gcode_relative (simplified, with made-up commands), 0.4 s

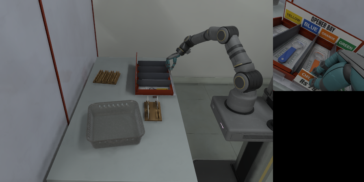R 388 -374 62, 7 33 -94, 99 -10 4, 0, tips 13 33 104, 21 43 106, 5 45 105. Base. Camera 598 912 731, 1 -83 -55, -100 -2 0

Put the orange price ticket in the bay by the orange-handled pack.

G91 G1 X0.2 Y-1.3 Z-9.2 A-1.9 B-0.4 C0.0 S0.0
